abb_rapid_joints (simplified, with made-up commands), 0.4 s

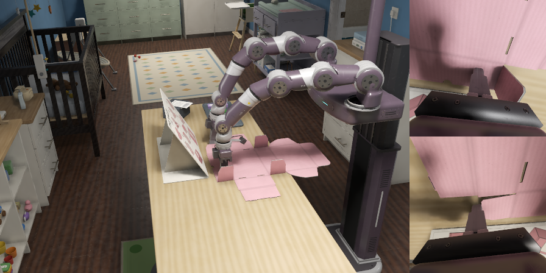R joints 1 75 7 69 0 19 -6, 580 -198 20, 18 0 -98, -9 100 -2, 0. L joints -13 88 -1 49 0 44 14, 580 67 15, 0 1 -100, -1 100 1, 0. Torso joints 850. Base. Camera 874 1510 961, -13 -88 -47, -98 17 -4
T_ROB_R: MoveAbsJ [0.9,74.6,6.9,69.0,-0.3,19.2,-6.0], v10, fine, tool0;
T_ROB_R: g_MoveTo 0.0;
T_ROB_L: MoveAbsJ [-13.2,87.7,-1.2,49.3,-0.4,44.2,14.1], v10, fine, tool0;
T_ROB_L: g_MoveTo 0.0;
Set_torso [849.7];
Set_base [0.0,0.0,0.0];

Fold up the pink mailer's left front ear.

T_ROB_R: MoveAbsJ [-0.9,69.3,8.1,73.8,-0.5,17.4,4.1], v80, fine, tool0;
T_ROB_L: MoveAbsJ [-13.2,88.8,-1.2,48.5,-0.1,44.0,14.0], v20, fine, tool0;
Set_base [-0.1,0.0,0.0];
